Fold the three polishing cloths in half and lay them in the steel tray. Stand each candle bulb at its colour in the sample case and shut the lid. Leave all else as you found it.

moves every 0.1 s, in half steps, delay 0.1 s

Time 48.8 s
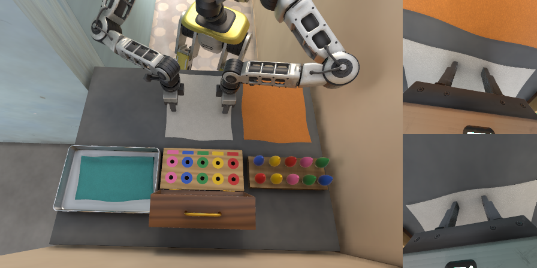C568 R480695366500600500502500600053e422646409 L531695364500600499497499400056e599621350

hold
hold
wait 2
R500502500500500500495 L500502500500500500496
hold
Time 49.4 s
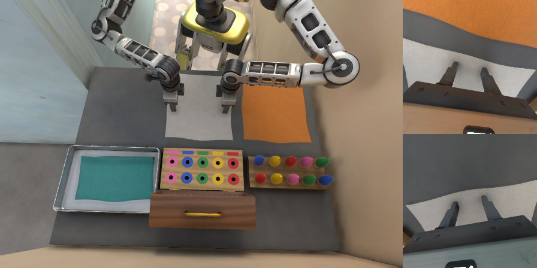C568 R480695366500600500502500600053e422646409 L531695364500600500497500400053e600620350

hold
hold
R500502500500500500494 L500502500500500500494
hold
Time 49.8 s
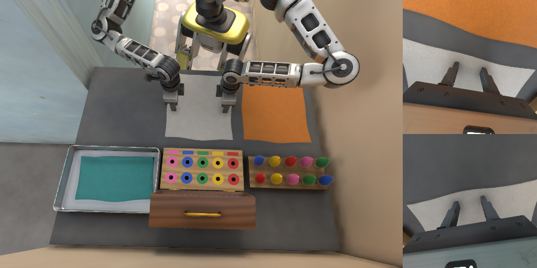C568 R480695365500600500502500600043e422646409 L531695364500600500497500400043e600621350

L500502500500500500497
hold
R500502500500500500494 L500502500500500500496
hold
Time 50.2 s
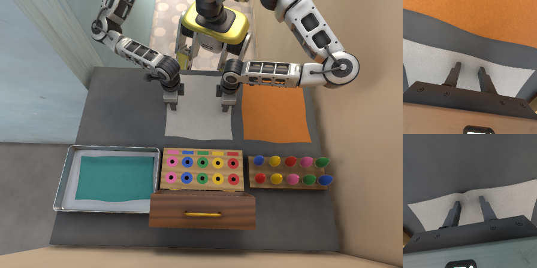C568 R480695365500600500502500600037e422646409 L531695364500600500497500400037e600621350

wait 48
R500502500500500500494 L500502500500500500494
hold
R500502500500500500497
L500502500500500500497
